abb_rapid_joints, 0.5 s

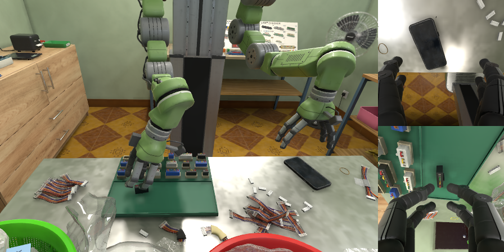R joints -10 22 9 75 107 131 125, 577 -211 69, 8 -40 -91, 98 20 0, 20, tips 19 -18 147, 18 18 147, -18 18 146, -18 -18 147. L joints 15 -22 78 51 128 137 -157, 467 302 117, 0 0 -100, 0 -100 0, 126, tips 18 74 147, 18 -74 147, -18 -74 147, -18 74 147. Torso joints 697. Base. Camera 998 -104 490, -85 6 -51, 5 100 4
T_ROB_R: MoveAbsJ [-10.4,21.6,9.3,75.0,107.2,131.2,124.7], vmax, fine, tool0;
T_ROB_R: g_MoveTo 19.8;
T_ROB_R: Set_thumb [18.9,-18.0,146.6];
T_ROB_R: Set_index [18.4,17.9,146.5];
T_ROB_R: Set_middle [-18.4,17.9,146.3];
T_ROB_R: Set_ring [-18.4,-18.0,146.6];
T_ROB_L: MoveAbsJ [15.1,-22.0,77.9,51.4,128.3,136.8,-156.8], vmax, fine, tool0;
T_ROB_L: g_MoveTo 126.1;
T_ROB_L: Set_thumb [18.4,74.0,146.6];
T_ROB_L: Set_index [18.4,-74.1,146.5];
T_ROB_L: Set_middle [-18.4,-74.1,146.5];
T_ROB_L: Set_ring [-18.4,74.1,146.5];
Set_torso [697.2];
Set_base [0.0,0.0,0.0];

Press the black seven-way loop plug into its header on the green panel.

T_ROB_R: MoveAbsJ [-10.3,21.8,7.8,74.4,109.6,127.9,127.6], vmax, fine, tool0;
T_ROB_R: g_MoveTo 20.1;
T_ROB_R: Set_thumb [18.9,-18.1,146.6];
T_ROB_R: Set_index [18.4,18.0,146.5];
T_ROB_R: Set_middle [-18.4,18.0,146.3];
T_ROB_R: Set_ring [-18.4,-18.2,146.5];
T_ROB_L: MoveAbsJ [15.1,-21.9,77.9,51.3,128.3,136.8,-156.8], vmax, fine, tool0;
Set_base [0.1,0.0,0.0];
